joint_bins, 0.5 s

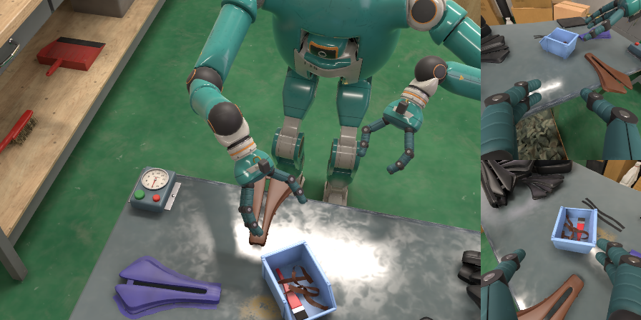R joints 92 31 -18 71 61 -75 75, 733 -22 133, 43 60 -67, 78 -62 -6, 110, tips 0 -65 145, 12 62 147, -12 63 147. L joints 59 70 -15 138 49 -72 135, 538 171 148, 74 -35 -58, -43 -91 0, 60, tips 0 39 146, 12 -38 147, -12 -38 147. Torso joints 324. Camera 1410 85 1089, -63 -18 -75, -25 97 -2

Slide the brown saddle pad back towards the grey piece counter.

101 146 144 151 179 103 57 222 128 128 128 128 128 128 128 128 128 128 128 128 128 128 128 128 122 128 128 128 128 128 128 128 128 128 128
